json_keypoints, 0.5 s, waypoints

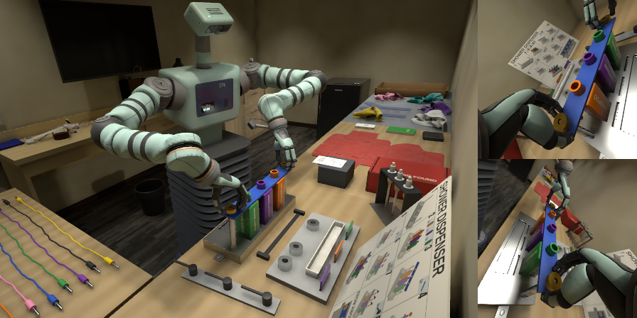R 551 -305 154, 0 0 -100, 30 96 -1, 36, tips 13 15 104, 20 63 105, 5 63 105. L 477 -15 154, 0 0 -100, -98 21 0, 35, tips 13 -16 104, 20 -63 105, 5 -63 105. Base. Camera 1030 -656 544, -71 58 -40, 65 76 -6
{"right": {"points": [551.6, -304.6, 274.2, 542.8, -331.6, 154.4, 559.3, -278.6, 154.1], "thumb": [12.9, 15.3, 104.3], "index": [19.8, 63.5, 104.9], "middle": [5.4, 63.4, 105.2]}, "left": {"points": [477.8, -14.0, 274.3, 450.6, -8.7, 154.4, 504.3, -20.4, 154.3], "thumb": [12.9, -15.6, 104.2], "index": [20.4, -63.2, 105.0], "middle": [5.4, -63.0, 105.0]}, "base": [0.0, 0.0, 0.000]}

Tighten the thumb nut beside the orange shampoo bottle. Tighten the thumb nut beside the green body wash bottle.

{"right": {"points": [552.9, -303.7, 274.8, 565.2, -328.6, 154.8, 538.6, -280.1, 154.8], "thumb": [12.7, 15.5, 104.3], "index": [20.7, 64.0, 104.8], "middle": [5.1, 63.7, 105.3]}, "left": {"points": [477.2, -14.2, 275.4, 454.9, -29.5, 155.3, 500.6, 1.1, 155.5], "thumb": [12.7, -15.6, 104.2], "index": [20.4, -63.2, 104.9], "middle": [5.4, -63.1, 105.0]}}
